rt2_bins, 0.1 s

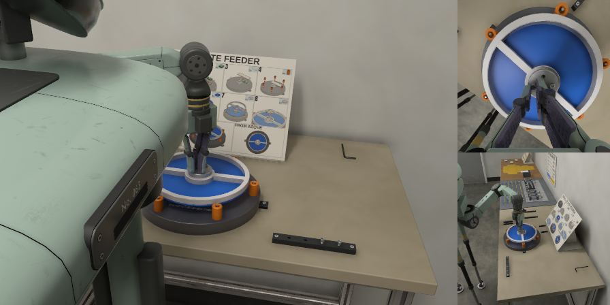R 606 -92 102, 0 0 -100, 68 -73 0, 9. Base. Camera -261 -306 589, 88 14 -45, 17 -98 4

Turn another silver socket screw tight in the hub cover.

0 127 129 128 128 128 82 244 128 128 128
